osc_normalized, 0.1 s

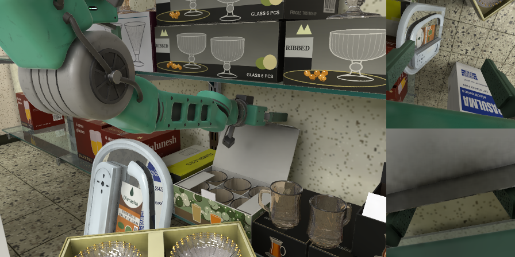R 737 -109 243, 97 0 -23, 0 100 0, 104. L 326 50 405, 1 -2 -100, -100 3 -1, 104. Camera -38 -558 473, 70 65 -29, 67 -74 -3

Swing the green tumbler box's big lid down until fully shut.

[0.000, 0.000, 0.000, 0.000, 0.000, 0.000, -1.00, 0.000, 0.000, 0.000, 0.000, 0.000, 0.000, -1.00]
